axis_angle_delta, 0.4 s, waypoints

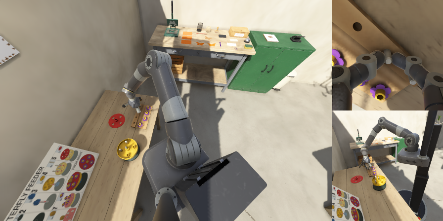R 628 57 54, 0 0 -100, 100 0 0, 8, tips 0 -16 176, 30 124 158, 0 15 178, -30 124 158. Base. Camera -1 121 943, 46 -28 -85, -52 -85 0

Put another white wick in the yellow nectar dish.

position: -1.6 0.8 4.0; rotation: 0.03 -0.11 -0.99 1.4; gripper: 0.0; thumb: 0.0 2.1 -1.1; index: 0.0 -1.2 0.9; middle: 0.0 -3.2 -1.8; ring: 0.0 -1.2 0.9
base: 0.0 0.0 0.0
